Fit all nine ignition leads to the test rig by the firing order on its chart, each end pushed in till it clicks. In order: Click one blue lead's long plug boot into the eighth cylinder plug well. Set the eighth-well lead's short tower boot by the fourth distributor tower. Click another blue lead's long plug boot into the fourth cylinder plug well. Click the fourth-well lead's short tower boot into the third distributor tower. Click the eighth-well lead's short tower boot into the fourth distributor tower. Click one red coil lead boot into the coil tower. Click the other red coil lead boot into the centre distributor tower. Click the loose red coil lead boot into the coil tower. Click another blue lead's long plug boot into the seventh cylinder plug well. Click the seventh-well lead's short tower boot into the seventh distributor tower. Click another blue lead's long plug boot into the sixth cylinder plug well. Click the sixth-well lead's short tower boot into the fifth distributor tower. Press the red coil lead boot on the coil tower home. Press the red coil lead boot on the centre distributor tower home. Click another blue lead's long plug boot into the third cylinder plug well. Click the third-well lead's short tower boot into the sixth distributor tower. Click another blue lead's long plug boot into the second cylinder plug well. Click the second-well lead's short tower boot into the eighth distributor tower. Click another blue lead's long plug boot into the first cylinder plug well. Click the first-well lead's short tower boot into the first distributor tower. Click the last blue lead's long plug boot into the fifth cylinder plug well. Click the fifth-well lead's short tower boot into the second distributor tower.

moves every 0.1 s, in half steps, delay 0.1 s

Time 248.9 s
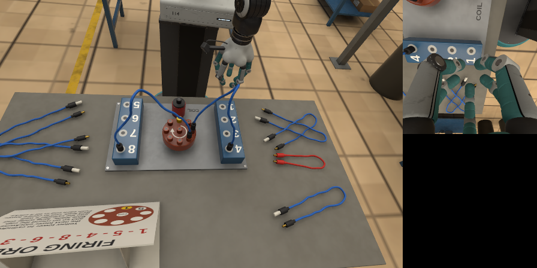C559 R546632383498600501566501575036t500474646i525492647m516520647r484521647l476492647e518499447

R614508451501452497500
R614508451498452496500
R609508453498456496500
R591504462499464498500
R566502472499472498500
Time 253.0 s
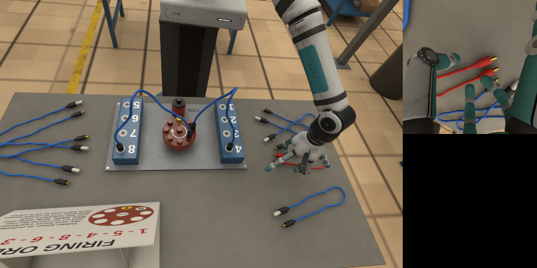C559 R606673334501600500489500599041t500466647i613463629m514520647r485521647l387463629e553560406

Rt500511500m498497500
Rt500503499m499498499r501498499
Rt500504498i498500502m496495498r504495498l502501502
Rt500501500i501500500m500499500r501499500l501500500
R491504504501506506500t500503501
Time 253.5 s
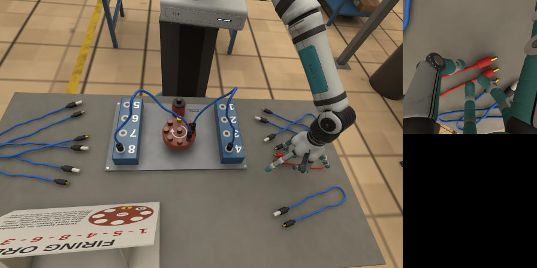C559 R606673333501600500489500599027t500475645i612463629m511516646r488516646l388464630e553560406

R478516511500516518500t500502501
R473526513499520521500t500502499i499500500m499499499r501499499l499500500
R474530511498518519500t500502500i501500499m500501500r499501500l500500501
R481530507498512514500i502499498l500500501
R489530505i502499498
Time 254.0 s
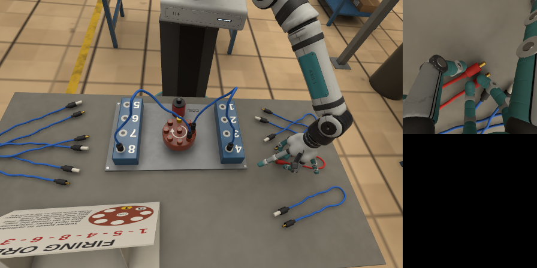C559 R600680335485599501503500600026t500478646i611464631m512517646r488517646l387463629e556567406

R493520504i502499498
R495508503500500500500l499500499
hold
hold
Rt500503500m499498500r501499501
Rt500507500m497495500r503496501
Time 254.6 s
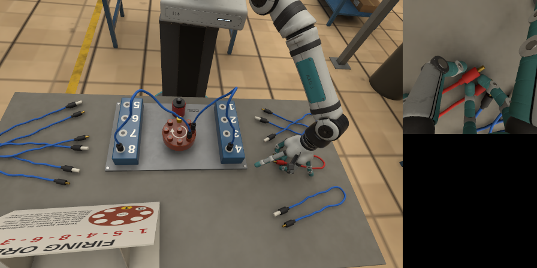C559 R599683335485599501504500600026t500479646i612463630m512517646r488516645l389464631e556570406

Rt500509500m495492500r505494501
Rt500505500m497496500r502498501
Rt500501499m500499499r499500500
Rt500511493i499500501m494492494r504493495l500500499
Rt500521486i496501504m489485488r510485489l503501502
